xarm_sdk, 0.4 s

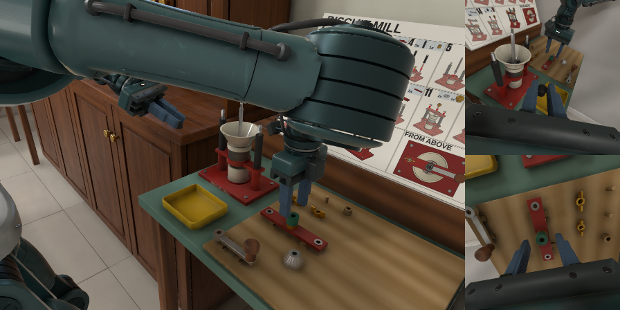R 437 -335 74, -1 -1 -100, 100 -6 0, 46. L 386 -40 179, 28 -86 -42, -95 -32 1, 17. Base. Camera -46 -604 466, 66 59 -47, 68 -73 3
right.set_servo_cartesian([437.5, -334.9, 73.8, -179.7, 0.8, 86.5])
right.set_gripper_position(358)
left.set_servo_cartesian([386.0, -39.6, 178.7, 179.1, -64.9, -70.7])
left.set_gripper_position(130)
base.move(0.0, 0.0, 0.0)

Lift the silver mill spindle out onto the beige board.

right.set_servo_cartesian([457.6, -300.6, 165.0, -179.6, 0.8, 86.6])
right.set_gripper_position(219)
left.set_servo_cartesian([386.2, -39.2, 178.7, 179.1, -64.9, -70.7])
left.set_gripper_position(2)
base.move(0.1, 0.0, 0.0)
